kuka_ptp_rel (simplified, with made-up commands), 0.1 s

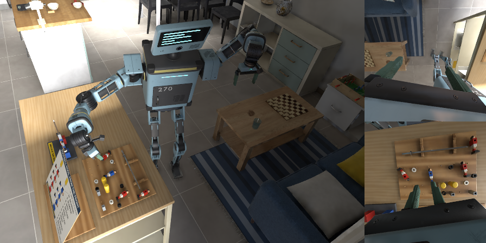R joints 78 63 -54 67 -86 104 -109, 469 -501 202, -13 33 -94, 93 38 0, 29. L joints 14 132 25 105 137 -97 28, 334 367 513, 0 0 -100, 0 -100 0, 110. Torso joints 488. Base. Camera 1423 -359 1403, -67 23 -71, 25 97 8

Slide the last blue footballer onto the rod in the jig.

R: PTP_REL {A1 -2.78, A2 -0.75, A3 -0.25, A4 0.64, A5 0.19, A6 -3.48, A7 0.54}
